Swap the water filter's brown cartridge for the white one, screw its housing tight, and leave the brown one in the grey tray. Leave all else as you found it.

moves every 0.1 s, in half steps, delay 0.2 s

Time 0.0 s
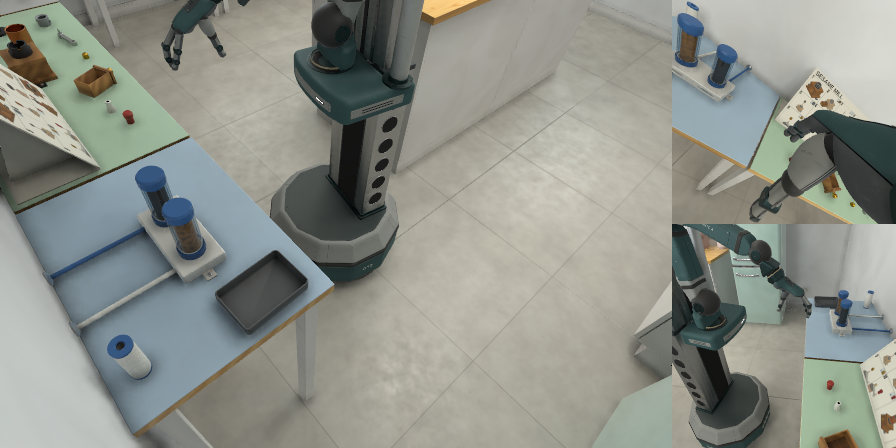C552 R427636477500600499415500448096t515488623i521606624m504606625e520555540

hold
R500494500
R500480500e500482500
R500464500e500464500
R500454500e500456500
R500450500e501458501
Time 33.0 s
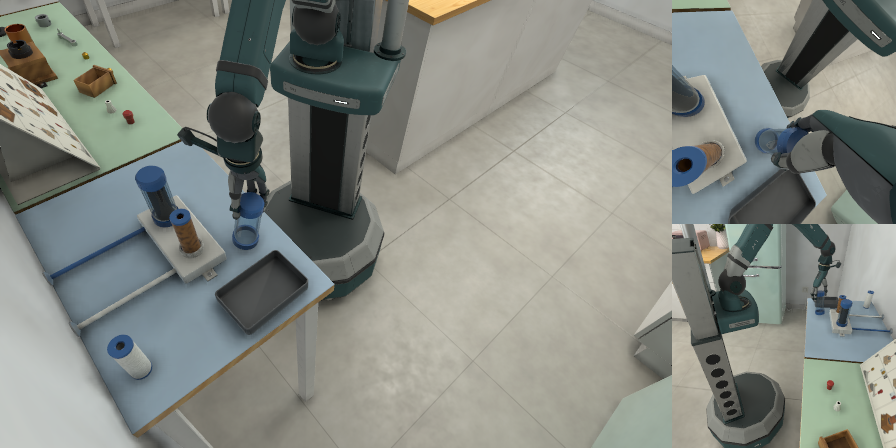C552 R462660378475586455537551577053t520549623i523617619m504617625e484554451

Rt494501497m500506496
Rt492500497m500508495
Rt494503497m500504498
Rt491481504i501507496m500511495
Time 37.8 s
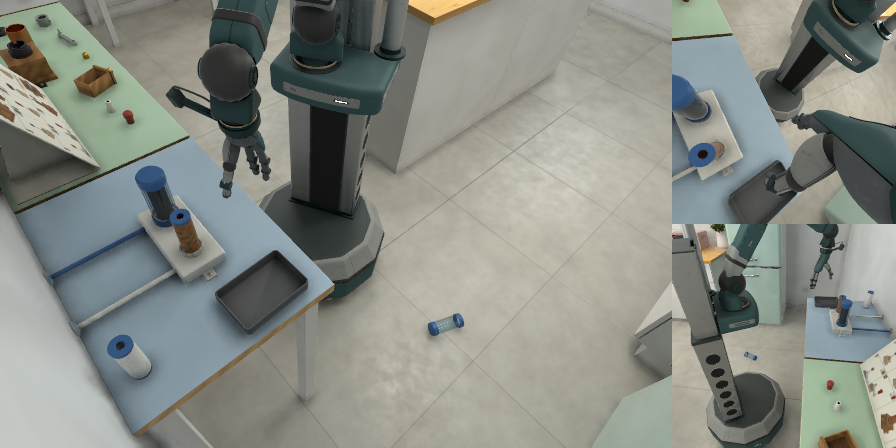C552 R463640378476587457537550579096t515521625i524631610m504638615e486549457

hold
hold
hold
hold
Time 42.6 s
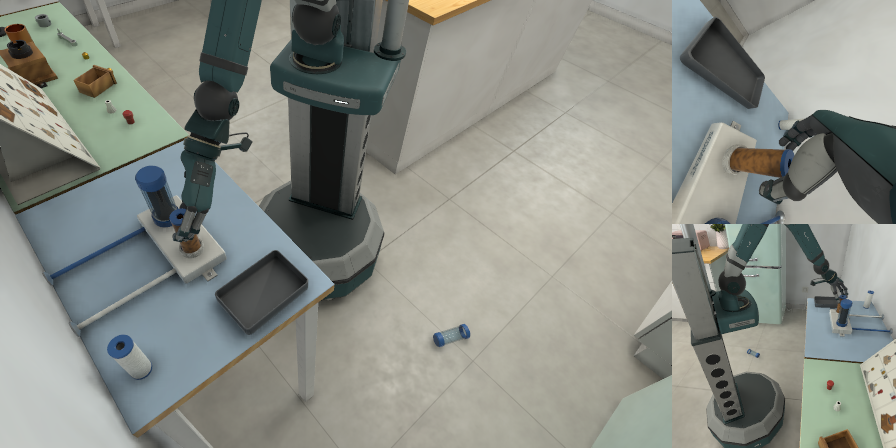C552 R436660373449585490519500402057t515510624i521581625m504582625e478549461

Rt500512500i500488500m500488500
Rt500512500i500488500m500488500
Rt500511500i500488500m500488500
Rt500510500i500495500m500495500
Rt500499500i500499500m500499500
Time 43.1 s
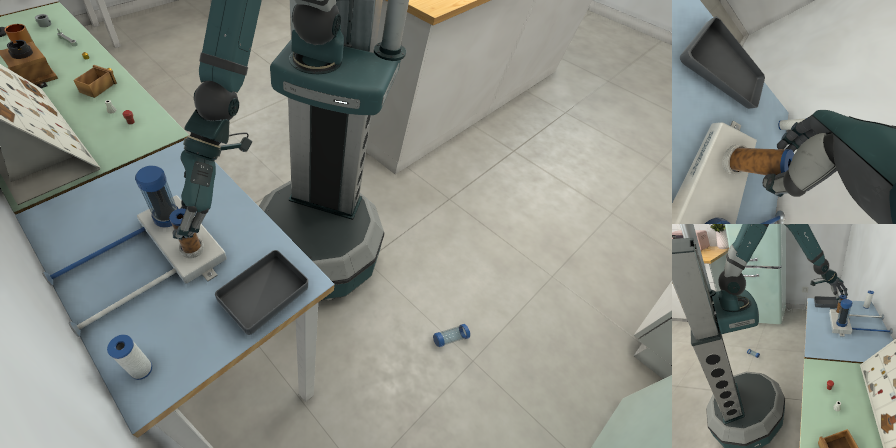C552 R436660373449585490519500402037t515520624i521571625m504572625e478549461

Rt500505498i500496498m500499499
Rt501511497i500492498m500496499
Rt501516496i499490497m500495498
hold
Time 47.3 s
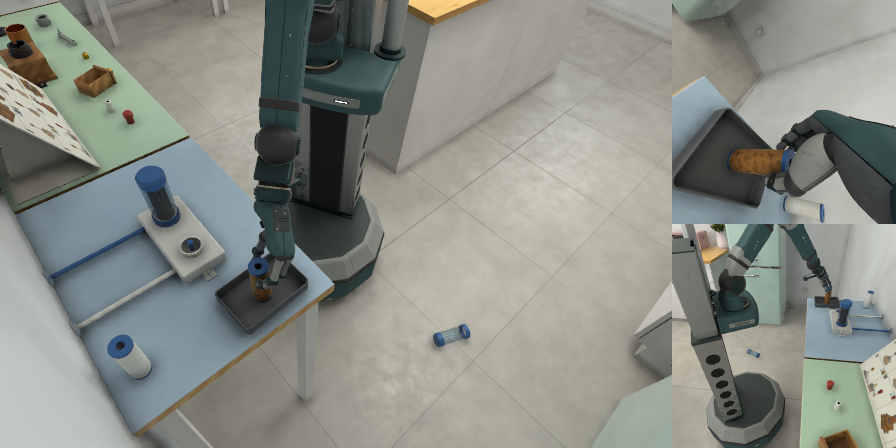C552 R476667350456587478545501411037t515519624i521571625m503571625e490556447

Ri500509500
Rm501502500
hold
hold
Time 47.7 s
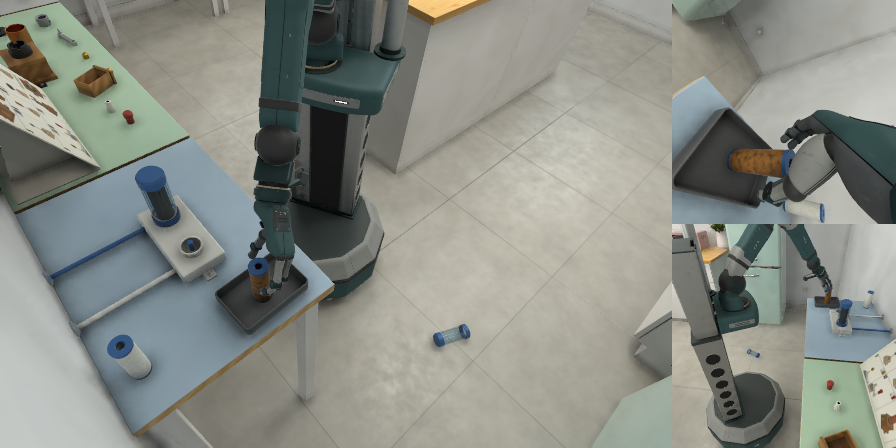C552 R476667350456587478545501411070t515504624i521589626m504589625e490556447

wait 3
R506488503500498500500
R517466508
R510450501500498500500
R486444480500500503500
R456458456499504504500
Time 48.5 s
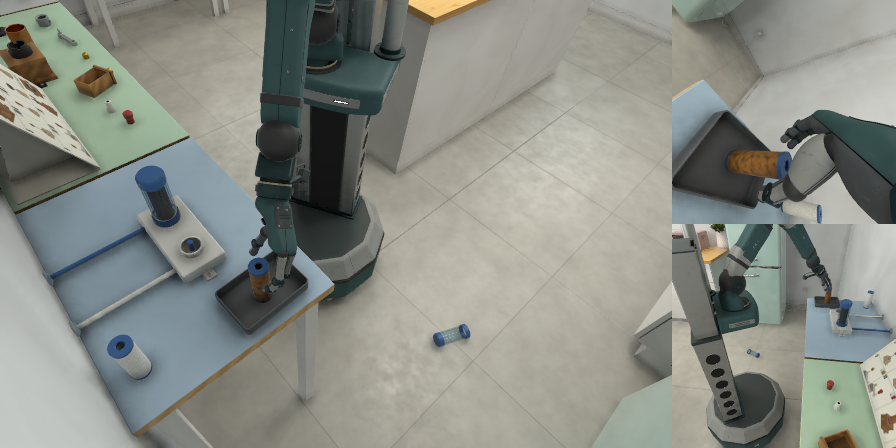C552 R477664351456587478546501411070t515504624i521589626m504589625e491554449

R431480439497508503500
R416496431499510504500
R412500429497508506500
R409500429497508506500
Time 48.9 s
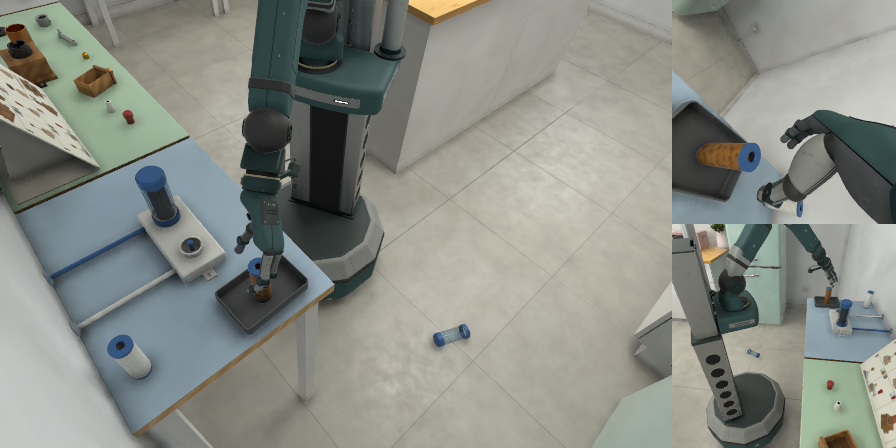C552 R469655343454586478544500410070t515504624i521589626m504589625e488555449

R411502431496508504500
R412502429496506504500
R412502429497506506500
R424500441497504506500
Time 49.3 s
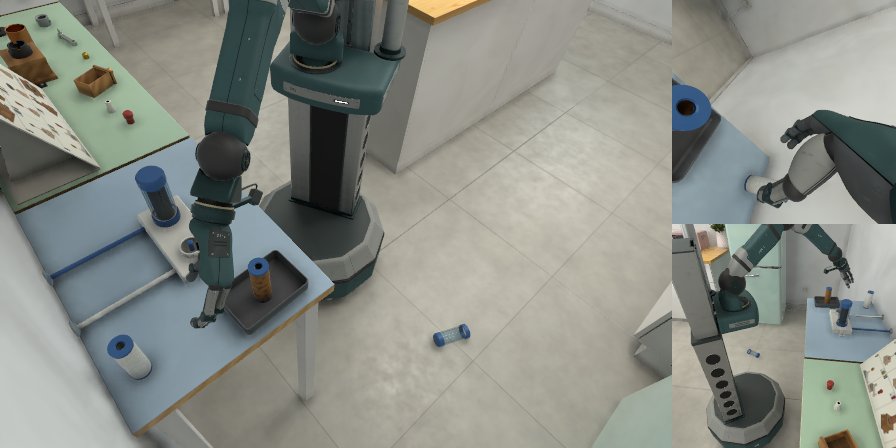C552 R451655327450584480538501408070t515504624i521589626m504589625e481566438

R445500459496504504500
R467500476
R486500489
hold
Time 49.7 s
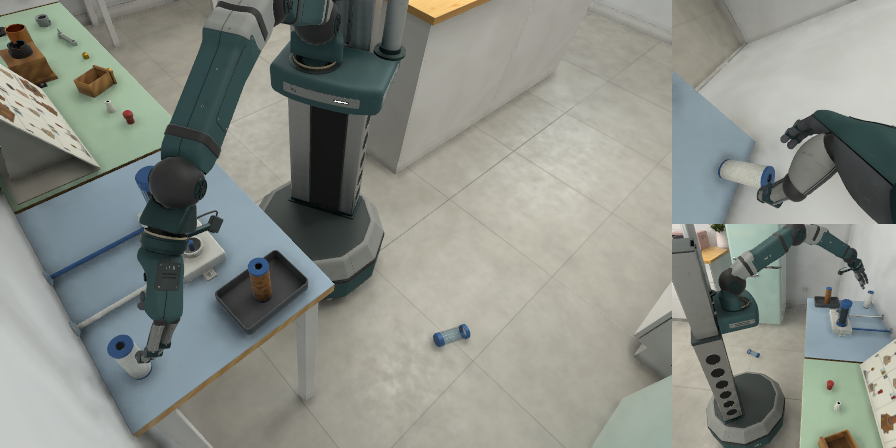C552 R435655315447583481534501406070t515504624i521589626m504589625e474580430

hold
hold
R489516497t500506500i500496500m500495500
R477534494500502500500
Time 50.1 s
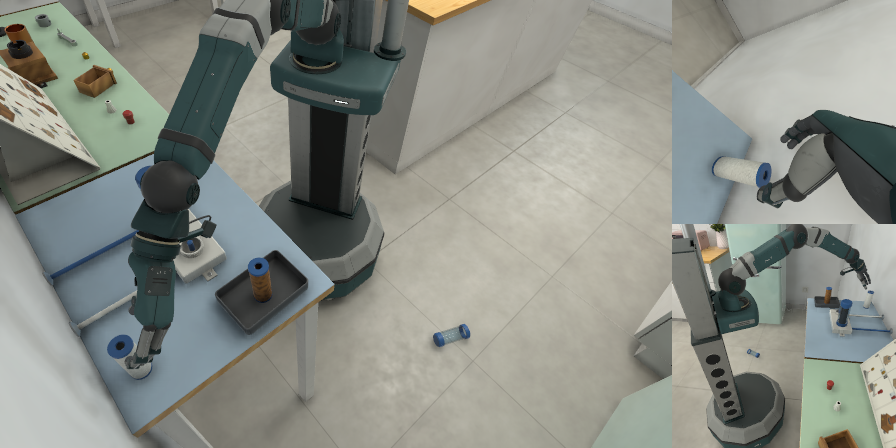C552 R433655313446582481534500406070t515504624i521589626m504589625e473582429

R469546492500504500500i500496500m500495500
R467546490t501500500i500501500m499500500
R475538492500502500500t500505500i500497500m500498500
R482528493500502500500t500502500
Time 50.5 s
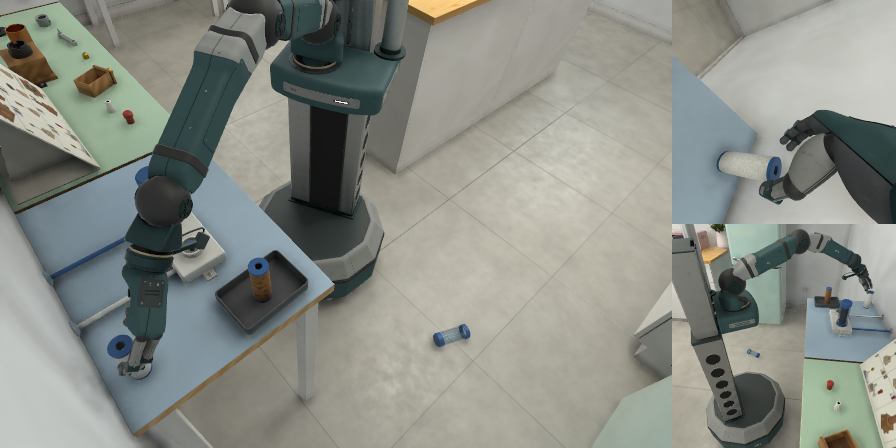C552 R428663312446582482532500405060t515509624i521585626m504584625e471588427

R489514497t500505500i500496500
Rt499500500i500501500
Rt500499500i500499500
hold
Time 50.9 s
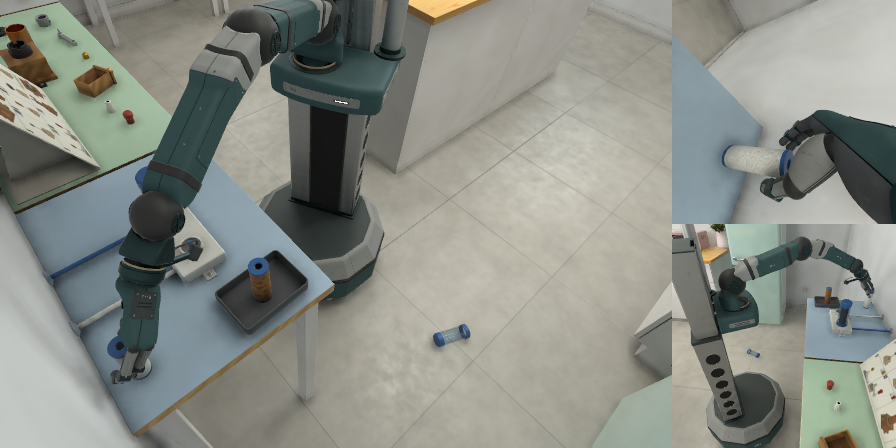C552 R425668311445582483531500405055t515512624i521583626m504583625e469595425

Rt500499500i500499500
hold
Rt500506500i500494500m500494500
Rt500512500i500488500m500488500
Rt500512500i500488500m500488500
Rt500511500i500487500m500488500
Rt500510500i500494500m500495500
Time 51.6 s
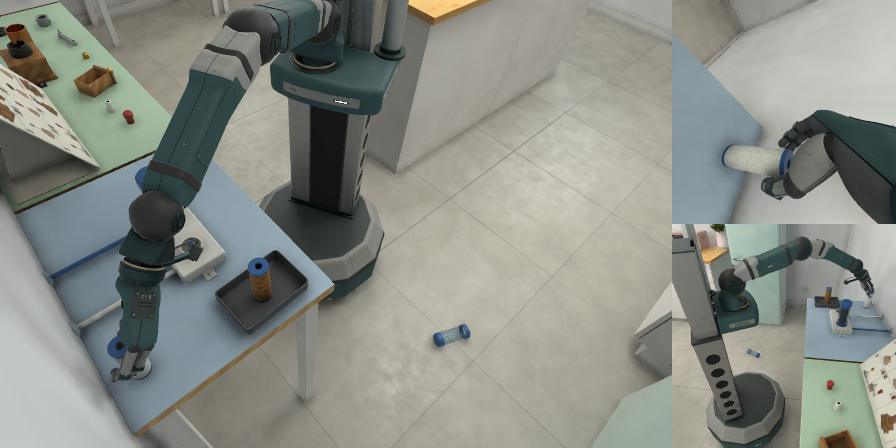C552 R425668311445582483531500405045t515516624i521577626m504577625e469595425

Rt500497500i500499500m500495500
Rt501503499i500495499m500499500
Rt501510497i500491497m500497498
Rt501518496i500488497m500497498
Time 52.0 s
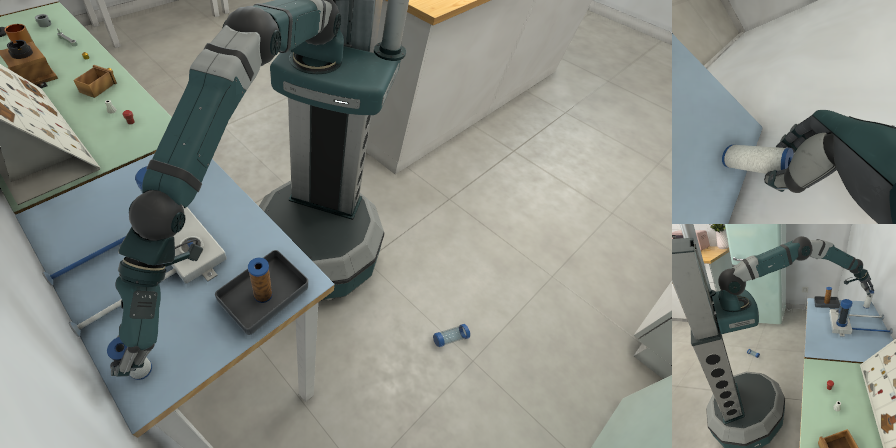C552 R425668311445582482531500405031t515522625i521570626m504568626e469594425

Rt501518496
R500500500i499488497m500496499
hold
hold
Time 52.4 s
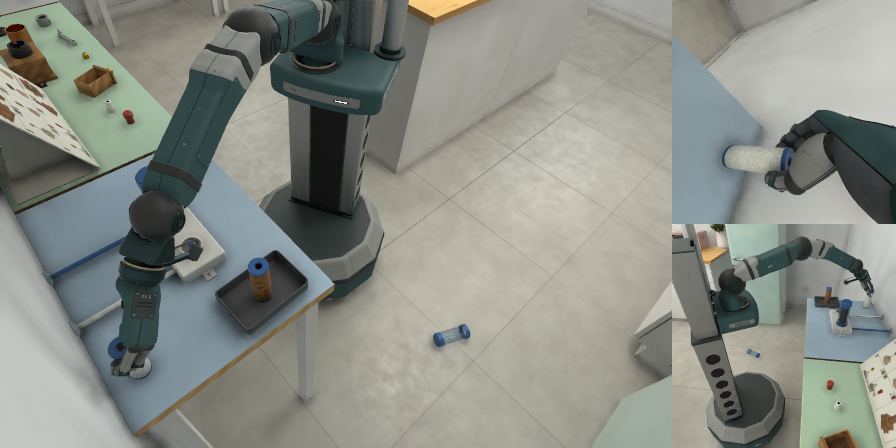C552 R425668311445582483531500405029t515523624i522568626m504567625e469595425

R500478500
R499452501
R500424511500502497500
R504416527501504496500
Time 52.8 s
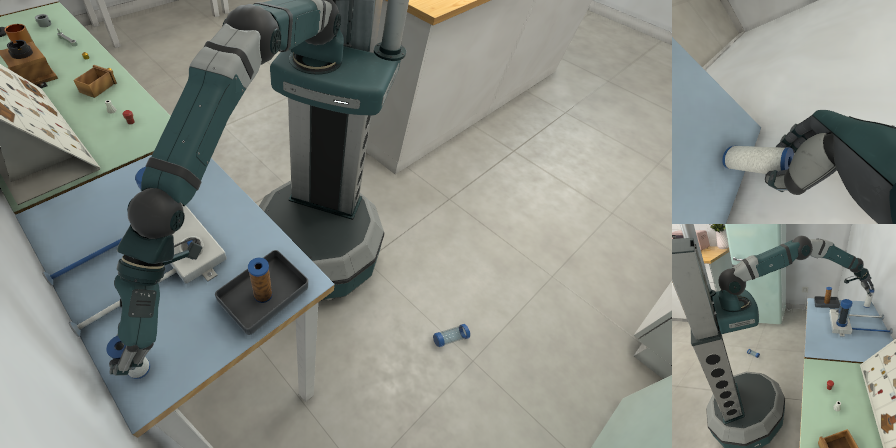C552 R425665311445582483531500405029t515523624i521568626m504566625e469594426

R510436558
R517468588501502499500
R520486602500502500500
R521492606500502500500
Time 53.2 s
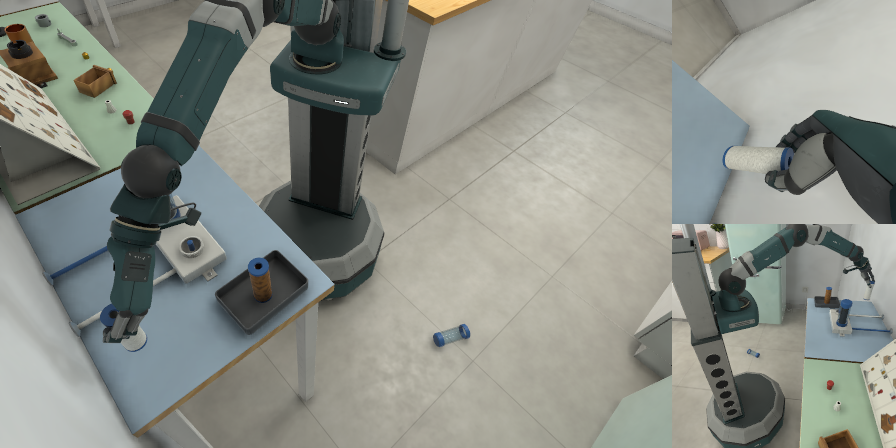C552 R426651320446583484529500404029t515523624i521568626m504566625e471580432

R520496605501504499500
R519496606
R520496605503504500500
R520494605
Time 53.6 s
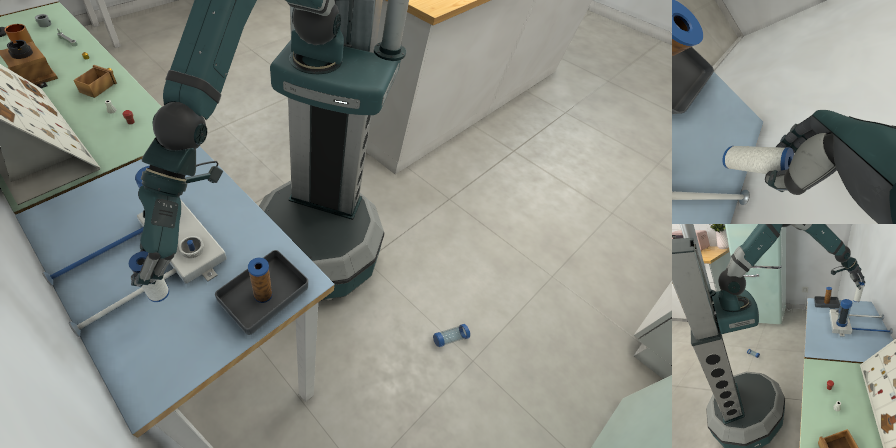C552 R431649342446583484527499404029t515523624i521568626m504566625e475560446

R518494603503504500500
R517498596501504499500
R513508572501504499500
R506516542
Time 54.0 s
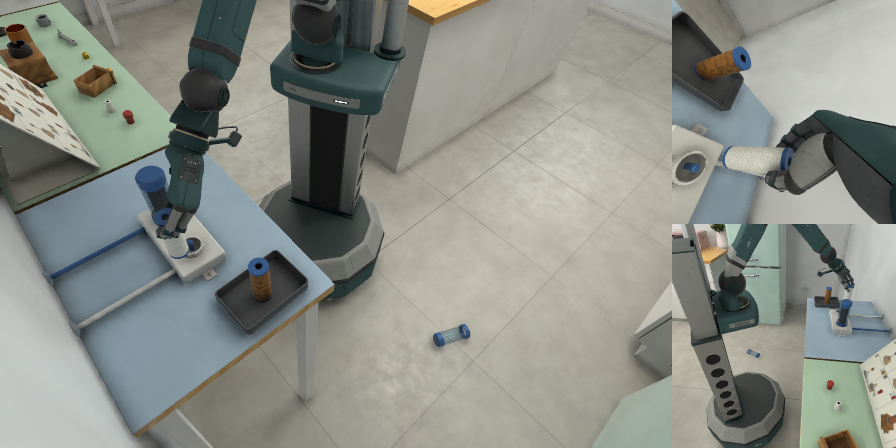C552 R435648364445583486525500403029t515523624i521568626m504566625e479548461

R501514518
hold
hold
R497498500
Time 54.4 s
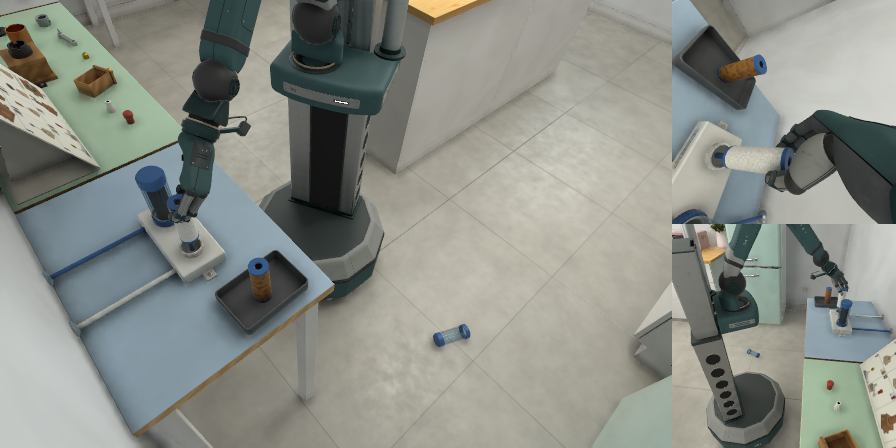C552 R437650372446583487524500403029t515523624i521568626m504566625e481545467

hold
hold
R497510500499504496500
R492520500500508492500
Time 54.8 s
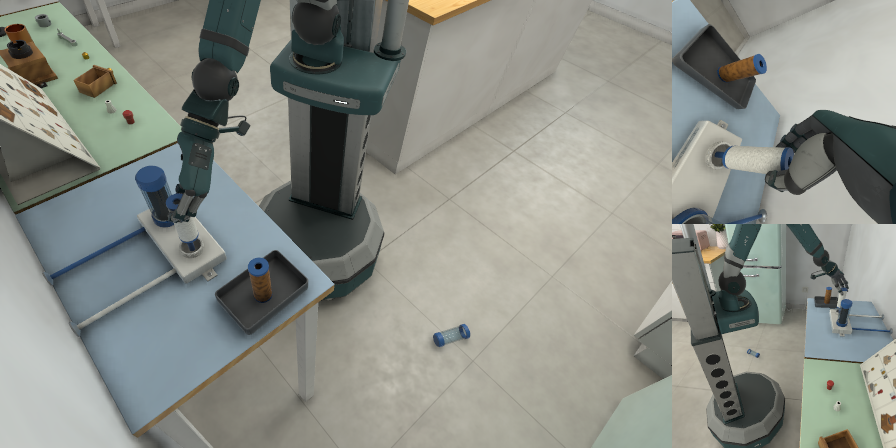C552 R437650373446583487524500403029t515523624i521568626m504566625e481545467

R493524499500506494500
R497524500
R501524501
R501526501
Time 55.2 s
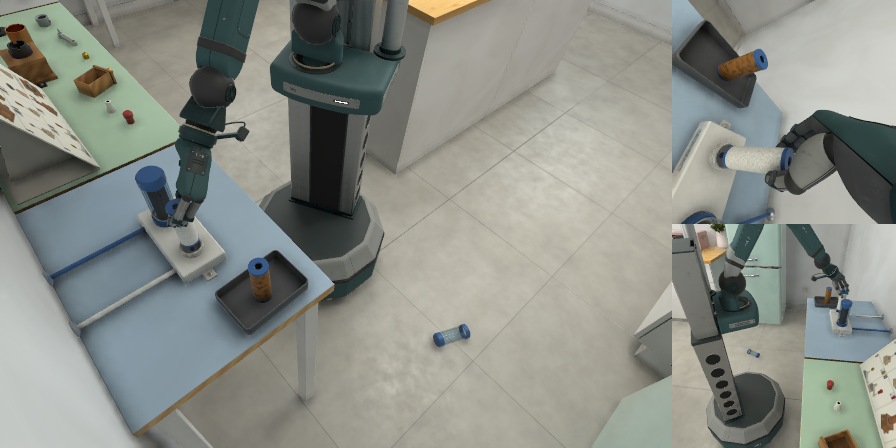C552 R436654372448585489520499402029t515523624i521568626m504566625e480546465

R500528500
R500524500
R500514500
hold
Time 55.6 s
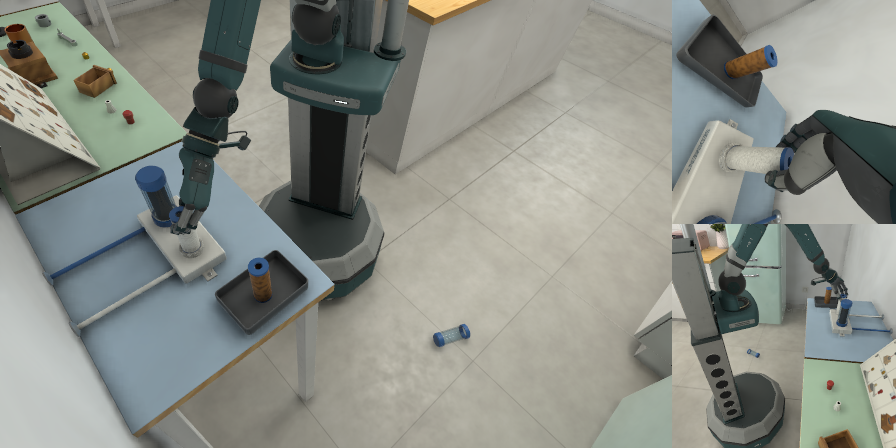C552 R436660372448585489520499402029t515523624i521568626m504566625e478548461

hold
Rt501509499i500494499m500498500
R499502501t500499500i500499500m500499500
Rt500498500i500502500m500502500
Rt500496500i500504500m500504500
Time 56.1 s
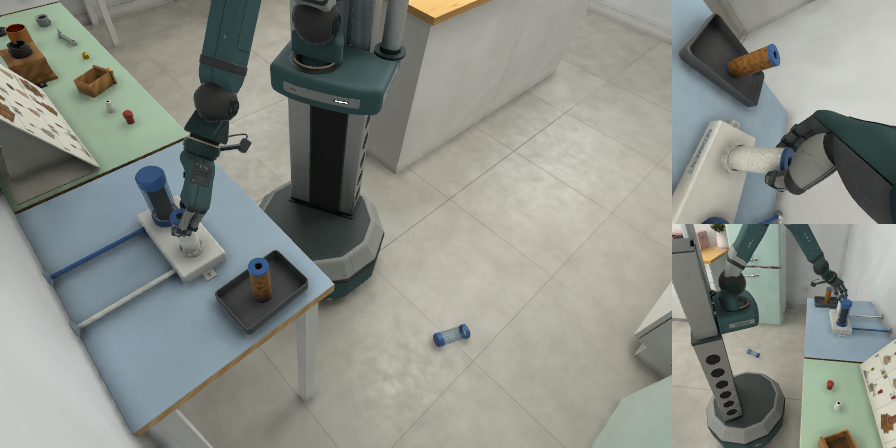C552 R436661372448585489520499402030t515523625i521569626m504567625e478549460

Rt500491500i500511500m500513500
Rt501480500i500523499m500523500
Rt501481500i500521499m500521500
Rm500515499
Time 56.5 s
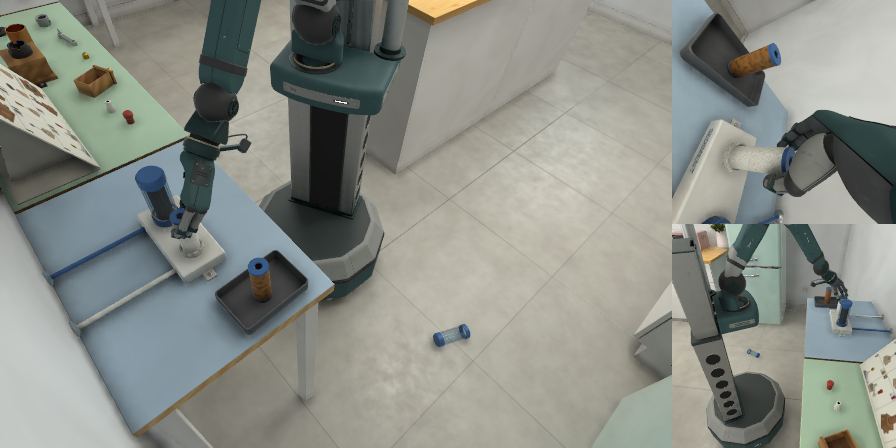C552 R436661373448585489520499402045t514516625i521577626m504575625e478549460

Rm500506500
Ri500501500
hold
hold
hold
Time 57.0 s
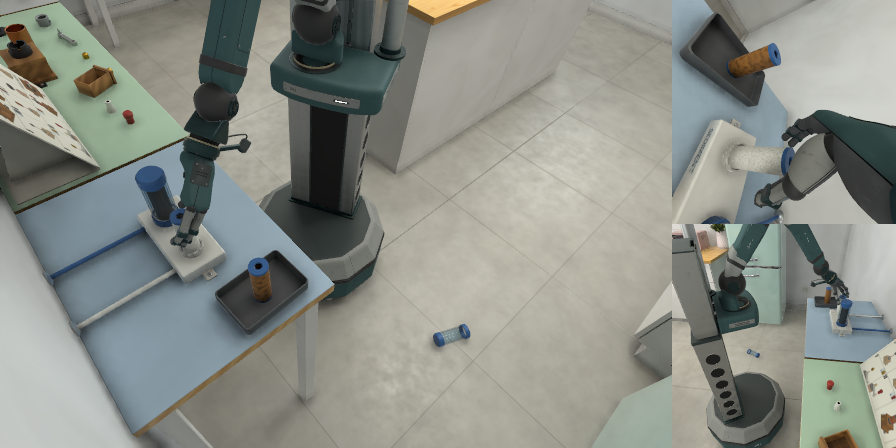C552 R436661373448585489520499402080t515499625i521595625m504594626e478549460

hold
R507488501
R520468503500498500500
R541444504500496497500
R564422504499496493500
R588416497499498484500
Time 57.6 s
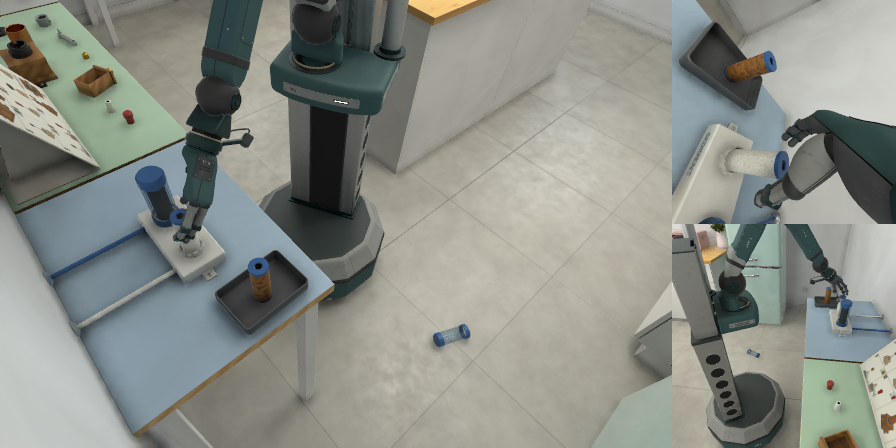C552 R438656373448585488521499402080t515499625i521594625m504594626e479548463

R606426487496502476500
R617448479496506470500
R629470476496504467500
R634488476496504470500
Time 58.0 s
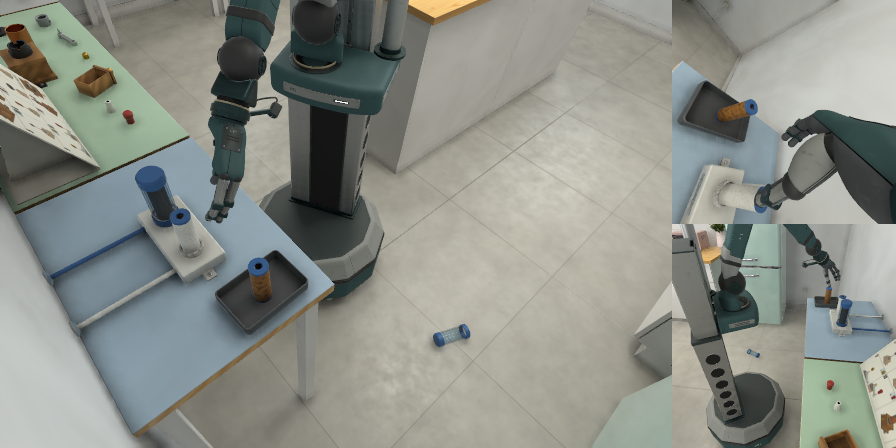C552 R458640372460591486521494402080t515499625i521594625m504594626e488541475

R636502477496502470500
R639510477497502469500
R639516480499502470500
R639522486500500472500
